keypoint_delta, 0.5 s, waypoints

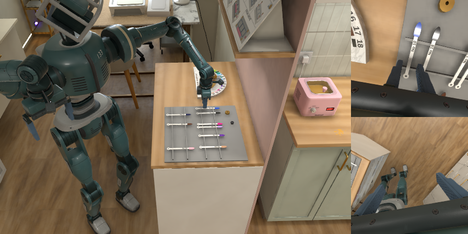R -381 685 707, 0 100 0, -68 0 -73, 110. L 151 1141 1341, 0 100 0, 2 0 -100, 30. Base. Camera 1191, -1 68 73, 100 1 0

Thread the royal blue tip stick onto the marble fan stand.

R500500500 L499523499499501511500501491 B500500500
